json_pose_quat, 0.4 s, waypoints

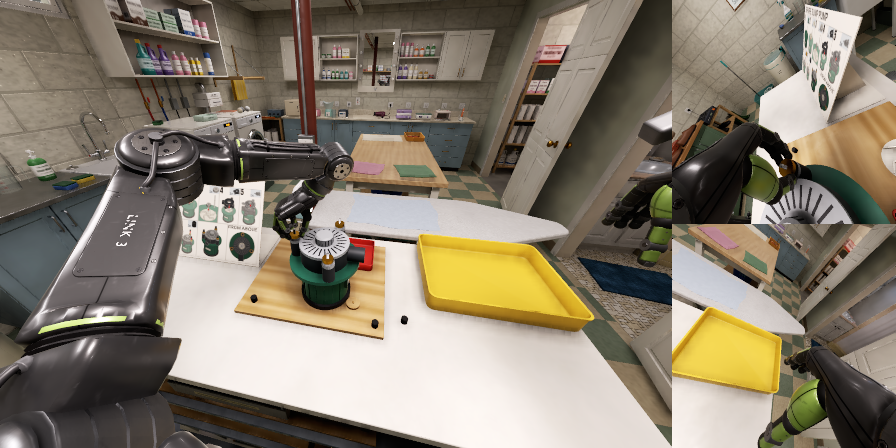R 578 -240 1208, -1 0 -100, 100 -4 -1, 96, tips 15 -12 123, 21 106 124, 4 106 125, -13 107 122, -28 104 102. L 480 362 1079, 0 1 -100, 51 -86 -1, 17, tips 15 -31 124, 23 -63 124, 6 -62 124, -10 -43 56, -22 -42 50. Base. Camera 104 40 1423, 74 39 -55, 47 -88 0
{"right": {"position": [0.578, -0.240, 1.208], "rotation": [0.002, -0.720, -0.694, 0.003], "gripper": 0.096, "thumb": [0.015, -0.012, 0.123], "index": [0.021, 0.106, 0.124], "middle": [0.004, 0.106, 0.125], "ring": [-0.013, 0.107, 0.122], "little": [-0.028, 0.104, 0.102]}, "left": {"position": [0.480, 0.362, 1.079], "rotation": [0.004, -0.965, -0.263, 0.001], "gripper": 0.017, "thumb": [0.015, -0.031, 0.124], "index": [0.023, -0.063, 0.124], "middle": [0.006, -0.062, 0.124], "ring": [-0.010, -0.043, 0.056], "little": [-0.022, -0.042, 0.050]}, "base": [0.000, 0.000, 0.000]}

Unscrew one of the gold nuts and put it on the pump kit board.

{"right": {"position": [0.578, -0.239, 1.209]}, "left": {"position": [0.480, 0.363, 1.081], "rotation": [0.002, -0.932, -0.363, 0.000], "gripper": 0.028, "thumb": [0.016, -0.024, 0.123], "index": [0.023, -0.070, 0.124], "middle": [0.005, -0.070, 0.124], "ring": [-0.010, -0.042, 0.057], "little": [-0.022, -0.042, 0.051]}}
